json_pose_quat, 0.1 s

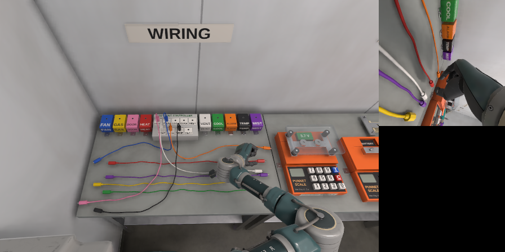R 503 -470 47, -2 -79 -61, 100 -3 0, 13, tips 15 27 124, 15 66 125, 6 44 74, -10 41 66, -21 39 59. Base. Camera 114 -176 910, 54 -2 -84, -2 -100 1
{"arm": {"position": [0.503, -0.470, 0.047], "rotation": [0.306, 0.644, 0.626, -0.316], "gripper": 0.013, "thumb": [0.015, 0.027, 0.124], "index": [0.015, 0.066, 0.125], "middle": [0.006, 0.044, 0.074], "ring": [-0.010, 0.041, 0.066], "little": [-0.021, 0.039, 0.059]}, "base": [0.000, 0.000, 0.000]}

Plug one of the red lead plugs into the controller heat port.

{"arm": {"position": [0.502, -0.472, 0.045], "rotation": [0.306, 0.644, 0.626, -0.315], "gripper": 0.012, "middle": [0.006, 0.043, 0.074], "ring": [-0.010, 0.040, 0.065], "little": [-0.022, 0.039, 0.059]}}
